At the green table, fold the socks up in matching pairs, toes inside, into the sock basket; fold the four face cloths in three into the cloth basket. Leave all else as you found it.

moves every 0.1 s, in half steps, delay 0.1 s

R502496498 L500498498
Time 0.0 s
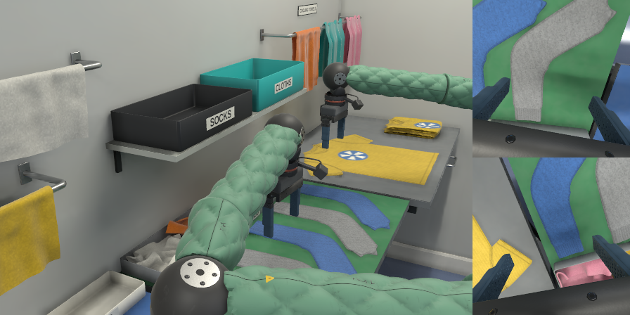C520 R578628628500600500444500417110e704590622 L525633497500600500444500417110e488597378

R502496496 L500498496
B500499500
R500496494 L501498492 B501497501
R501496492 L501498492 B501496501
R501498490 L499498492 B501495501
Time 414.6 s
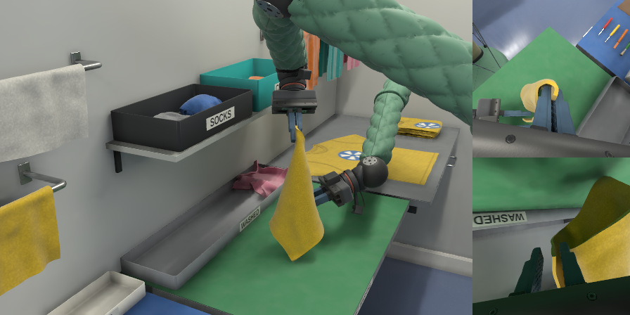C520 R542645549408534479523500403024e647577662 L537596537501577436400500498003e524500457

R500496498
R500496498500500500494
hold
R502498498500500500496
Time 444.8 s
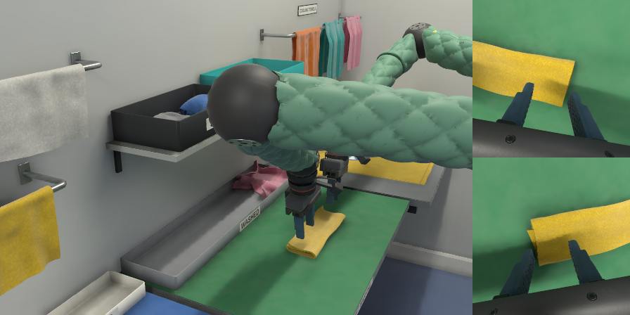C520 R570656576491598483454481413048e657550665 L544656532510598516449519416048e507541416

hold
R502500498500500502500
hold
R502498498500500500500
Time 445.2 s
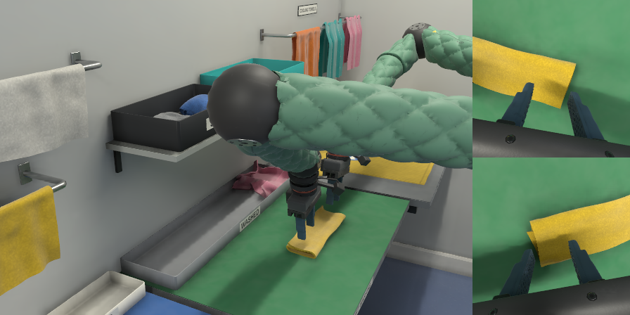C520 R570656576490598484451481415048e657550665 L544656531510598517451520415048e507541416

R502496498
hold
hold
hold
R500518502 L500516498
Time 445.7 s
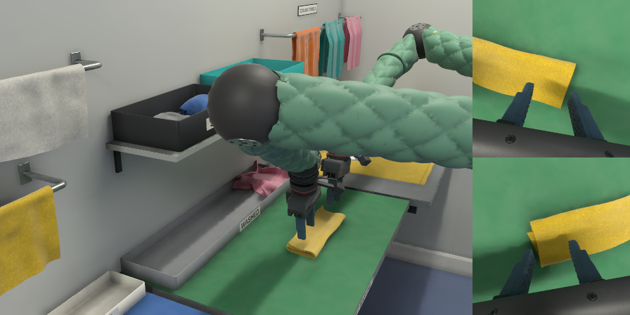C520 R570656576490598484451481415048e657550665 L544656531510598517451520415048e507541416

R500538504 L498536498
R500546504 L498546498
R500542502e480522496 L498542498
R500532502e482516495 L500534498
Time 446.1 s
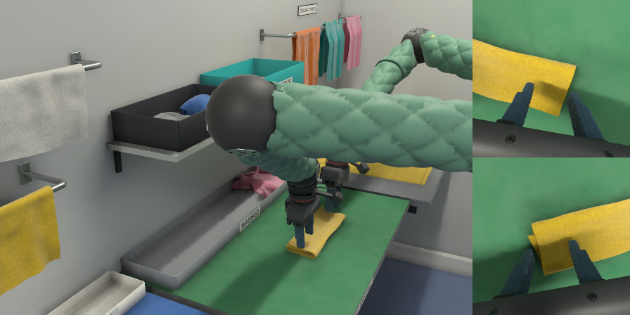C520 R570664577491598484451481415048e656554665 L544663532510598517451520415048e506545417

R502526500 L500526498e494536504
R504520500 L502520498e496546498
R502514498 L502516498e498544498
R502508498 L500510498e498530500
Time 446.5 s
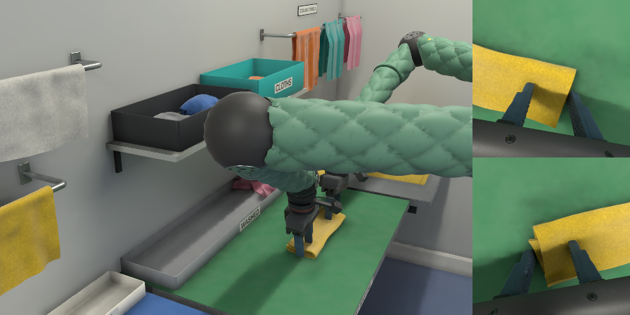C520 R570669577490598484451481415048e654556665 L544669532510598517451519415048e505552418

Le498516504
hold
hold
R502506498500500500495 L502504500500500500495
hold
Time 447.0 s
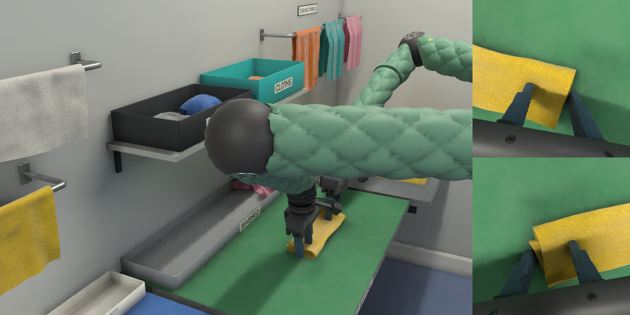C520 R570670577490598484451482415048e654557665 L543670531509598517451519415048e505554417

hold
R500504498498500500495 L502502498500500500495
hold
R500504498500500502495 L502502498502500500495
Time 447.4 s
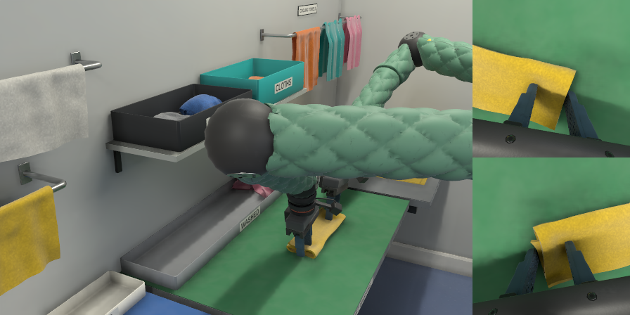C520 R570670577491598484451482415039e653557665 L543670532509598516451519415039e505554417

R500504498500500502500
R502502498500500500495 L500502498500500500495
hold
R502502498500500500495 L500502498500500502495
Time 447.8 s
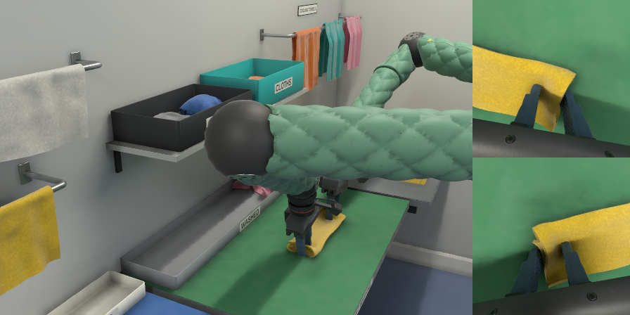C520 R570670577490598484451481415030e654557665 L544670532510598517451520415030e505555417

hold
R502504500502500500495 L500502496498500500495
hold
R504504500502502498495 L500502496498498502495
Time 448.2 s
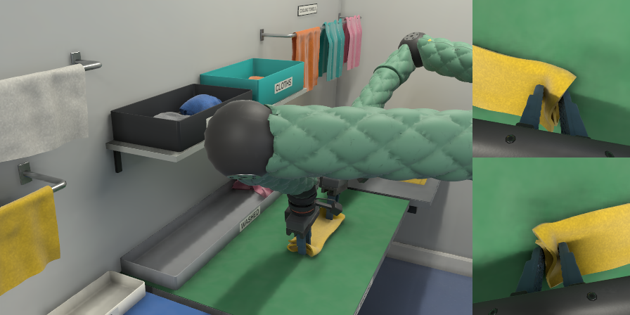C520 R569670577490598484452481415022e654557665 L544670532510598517451520415022e505555417

hold
R504504502502500500495 L498502494498500500495
hold
R504504502502500498495 L497504492498500502495
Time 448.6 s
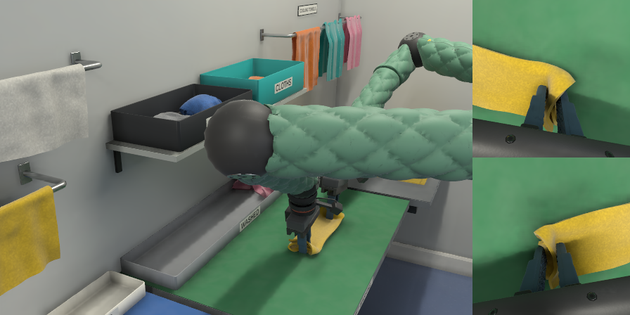C520 R569670577490598484452481415016e654557665 L544670532510598518451520415016e505555417

hold
R504506502502500498496 L497504492498500502496
hold
R504504504502502498496
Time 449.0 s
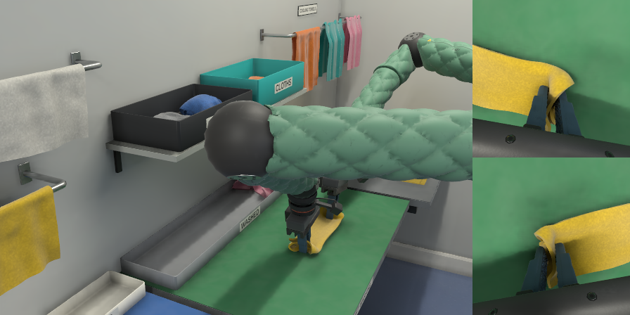C520 R569670576490598483452480415013e654557665 L544670532510598518451521415012e505555417

hold
R506506503504500498505 L497504492496500502497
L497504492496500502505
hold
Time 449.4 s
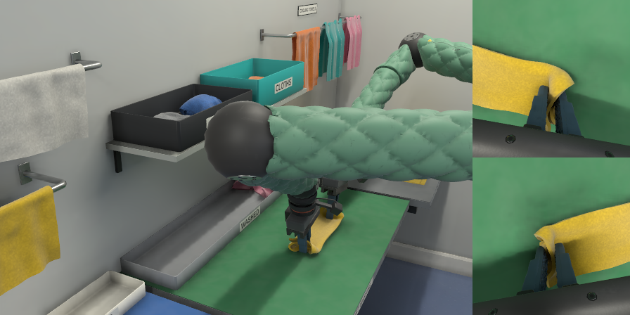C520 R569670576489598483451480415012e654557665 L544670532510598519451521415012e505555417

L497504490496500500505
hold
L497504490496498502505
hold
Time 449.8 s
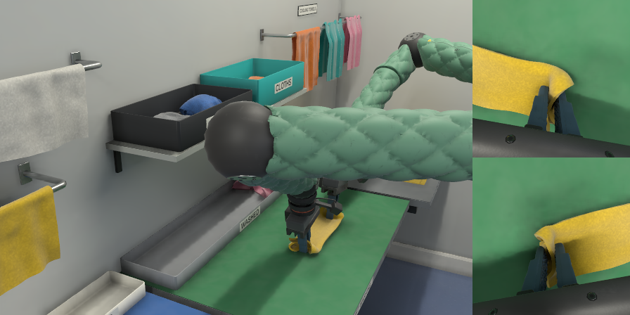C520 R569670576489598483452480415012e654557665 L544670532510598519451521415011e505555417

L497504490496500502500
hold
hold
R504492502502500498504 L497490492496500502504
R504478502 L498476494
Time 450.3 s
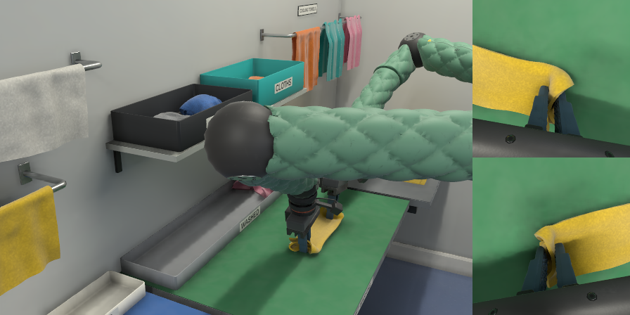C520 R569670576489598483452480415012e654557665 L544670532510598519451521415010e505555417

R504468500 L500468496496500502504
R504462502504500498504 L502464496
R504458504e500478498 L502458500
R505452508e504472500 L502452506e503474512
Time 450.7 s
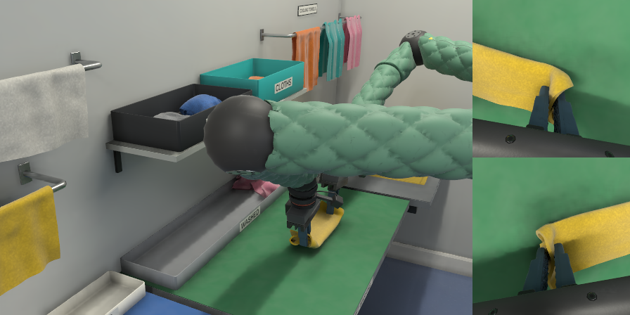C520 R569664576490598483452480415010e655555665 L544664533509598518451520415009e505552416

R504438522504500500500e520468502 L505438518498500502500e502462522
R507422536504500500504e537462507 L507420532498500504500e505454534
R512410545504500500500e549460508 L509410539496498504500e505454538
R512404549506500500500e553460508 L510404543496498504500e508450544
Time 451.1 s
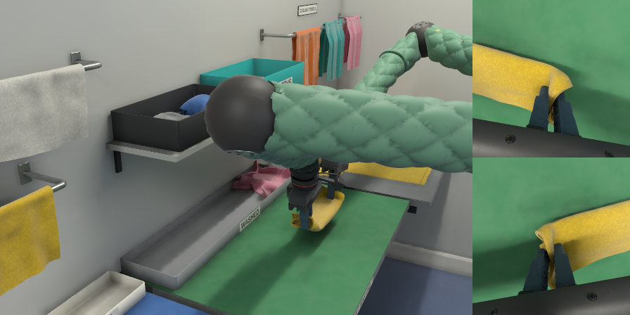C520 R570652580490598485452482414010e661548666 L545652537508598517451519415008e506544419

R510400549506500500500e553462506 L510400545496498504500e508448544
R510404547506500500500e548466504 L510404543498500504500e509452539
R508402550506500500500e548466502 L510402543498500504500e512450543
R508402550506500500500e546470500 L508402544498498504500e514450543
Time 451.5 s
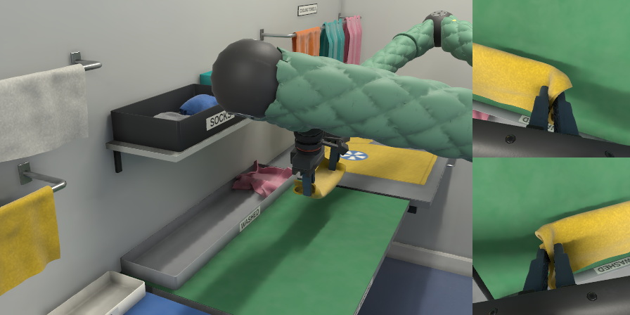C520 R571633590489599487452484414010e674539668 L547633547505599516451516414008e508532426

R510400549506498500500e544472498 L510402545497498506500e514450545
R510400549506498500500e542474499 L510400543e518450545
R510402547506500500500e536476497 L510402543496500504500
R510402545506500500500e534478497 L508402544498500504504
